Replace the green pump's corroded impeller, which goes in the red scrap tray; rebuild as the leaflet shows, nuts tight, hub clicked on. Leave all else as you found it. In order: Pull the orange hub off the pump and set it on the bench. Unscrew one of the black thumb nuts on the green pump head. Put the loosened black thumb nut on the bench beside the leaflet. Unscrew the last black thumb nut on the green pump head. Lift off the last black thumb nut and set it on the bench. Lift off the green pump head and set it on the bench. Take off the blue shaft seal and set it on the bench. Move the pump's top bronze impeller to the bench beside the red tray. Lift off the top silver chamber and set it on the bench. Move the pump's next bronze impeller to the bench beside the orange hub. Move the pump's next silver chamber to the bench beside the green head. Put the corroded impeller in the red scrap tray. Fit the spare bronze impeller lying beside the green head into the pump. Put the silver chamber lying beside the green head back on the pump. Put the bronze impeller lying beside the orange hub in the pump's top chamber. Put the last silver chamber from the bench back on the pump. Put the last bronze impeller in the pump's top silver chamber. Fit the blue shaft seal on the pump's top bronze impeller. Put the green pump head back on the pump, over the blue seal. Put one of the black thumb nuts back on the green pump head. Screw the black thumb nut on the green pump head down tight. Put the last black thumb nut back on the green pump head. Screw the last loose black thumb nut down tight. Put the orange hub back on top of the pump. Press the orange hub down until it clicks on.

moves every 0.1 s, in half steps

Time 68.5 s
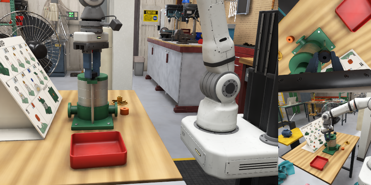C514 R466542443500600500466500406030e556456474

R502498500500404500500
R502500500500448500500
hold
hold
hold
R504500500500500500510
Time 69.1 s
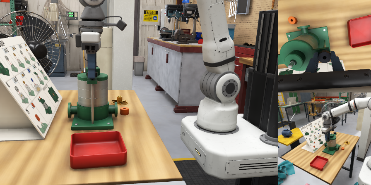C514 R466542443500600500509500400030e556456474

R504500500500500500508
hold
hold
R502500500500524500500
R502500500500568500500
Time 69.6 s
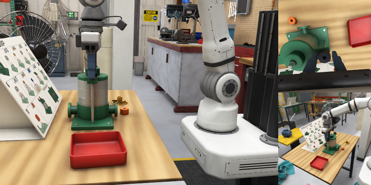C514 R466542442500600500509500400038e556456474

R502500502500604500500
R504500502500618500500
R504500502500620500500
R504500500500620502500
R502500500500620502500
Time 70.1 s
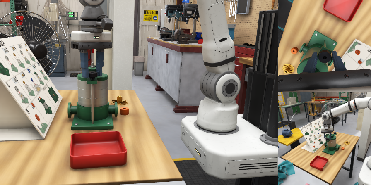C514 R466542443500600500421500439038e556456474

R502500500500620500500
R502502500500620500500
R502502500500618500500
R504500500500618500500
R504500502500620500500
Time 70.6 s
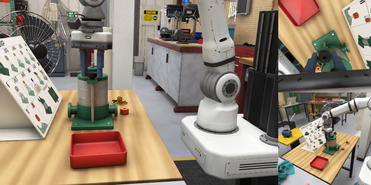C514 R466542442500600500407500536038e556456474

R502500502500620500500
R502500500500620500500
R502500500500618500500
R504500500500618500500
R504500500500620502500
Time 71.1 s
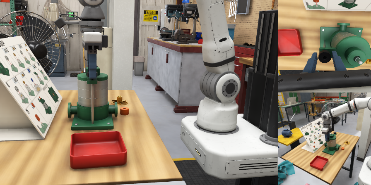C514 R466542442500600500483500599038e556456474

R504500500500620502500
R502502502500620500500
R502500502498620500500
R502500502498620502500
R504500500500618502500
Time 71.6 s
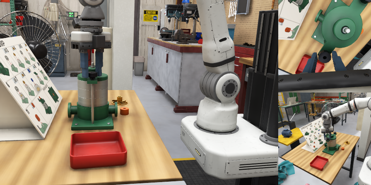C514 R466542443500600500576500565038e556456474

R504500500500618500500
R502502500500620500500
R504500500500620500500
R504500500500620500500
R502500500500620502500
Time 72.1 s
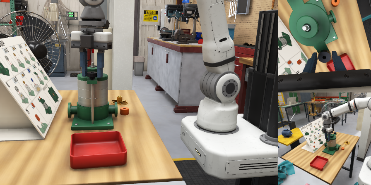C514 R466542442500600500595500469038e556456474

R502500502500620502500
R504500500500594502500
R504500500500550500500
hold
hold
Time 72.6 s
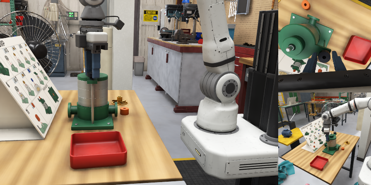C514 R466542442500600500558500418038e556456474

R502502502500500500462
hold
hold
hold
R504500500500476500500
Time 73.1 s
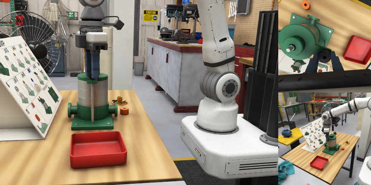C514 R466542443500600500558500418030e556456474

R504500500500436500500
R504500500500404500500
R504500500500390500500
R504500500500388500500
R504498500500388500500
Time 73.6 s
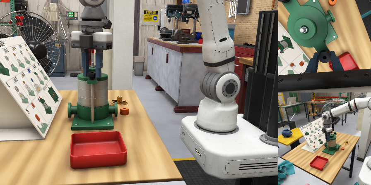C514 R466542443500600500598500480030e556456474

R504498500500388500500
R504498500500388500500
R504498500500388498500
R504498500500390498500
R504498500500390500500
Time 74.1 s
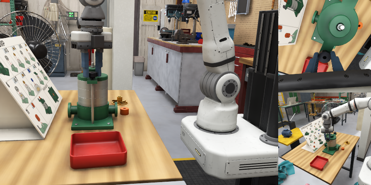C514 R466542443500600500573500569030e556456474

R504498500500388500500
R504498500502388500500
R504496500502388500500
R504496500502388500500
R504496500502388500500
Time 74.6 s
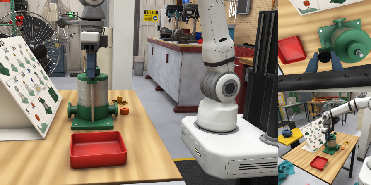C514 R466542443500600500486500599030e556456474

R504496500502388500500
R504496500500388500500
R504496500500388500500
R504496500502388500500
R504496500502388500500
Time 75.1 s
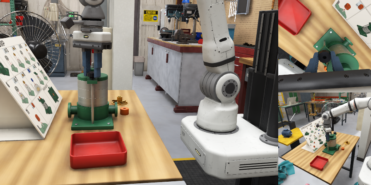C514 R466542442500600500410500545030e556456474

R504494500500390500500
R504494500500390500500
R504494500500388500500
R504498500500410500500
R502502502500452500500
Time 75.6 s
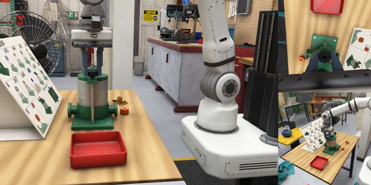C514 R466541442500600500410500456030e556456474

hold
hold
hold
R504490500500508500500
R504478500500518500500
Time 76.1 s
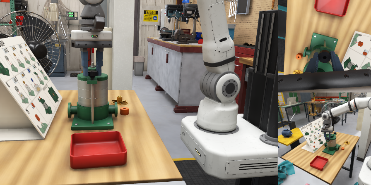C514 R466541443500600500412500452030e556456474

R502472500500528500500
R500474498500536500500
R495484493500540500500
R490492485500540500500
R483504478500540500500
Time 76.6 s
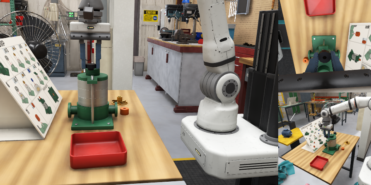C514 R465536441500600500402500480030e556456474

R477512473500542500500
R472520467500542500500
R468526464500540502500
R467532462500540502500
R467536462500542502500
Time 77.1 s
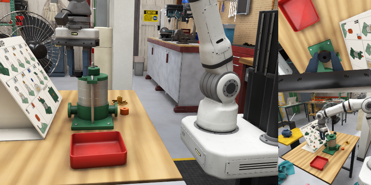C514 R458540434500600500401500512030e546459469

R470542463498542500500
R474546467498540500500
R477548473500540500500
R481550476500540502500
R484554480500542500500
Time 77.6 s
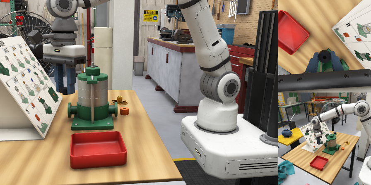C514 R450552425500600500413500549030e536465463

R488556483498542500500
R490558487500540500500
R495560491500540502500
R497558492500540502500
R500558496500540500500
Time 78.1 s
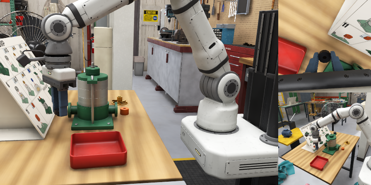C514 R447567421500600500436500577030e530469459

R502558498500540500500
R502558500500540500500
R504548502498536502500
R502540502498528502500
R502530502500518500500
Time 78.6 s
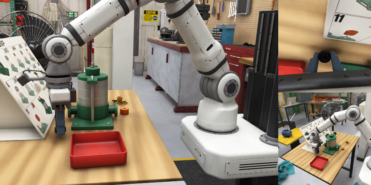C514 R447580421500600499463500593030e525472458

R502522500500510500500
R502512500
hold
hold
R504504500502500500514
